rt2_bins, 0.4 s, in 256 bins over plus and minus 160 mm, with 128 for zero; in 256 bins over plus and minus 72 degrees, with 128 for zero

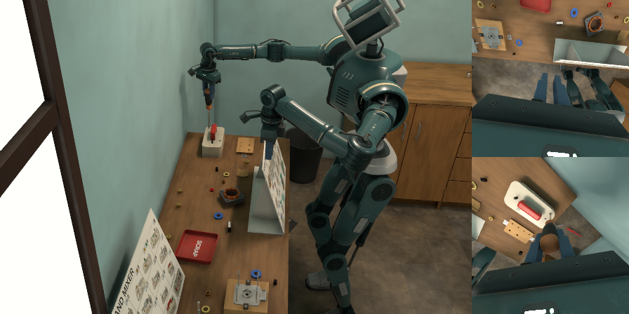R 586 -388 235, -1 -2 -100, 67 -75 1, 28. L 428 299 371, 0 0 -100, -32 -95 0, 13. Base. Camera 684 1619 1275, -9 -82 -56, -99 10 2

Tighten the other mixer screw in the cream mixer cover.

0 129 128 134 129 128 166 255 128 128 128 128 128 128 225 128 128 128
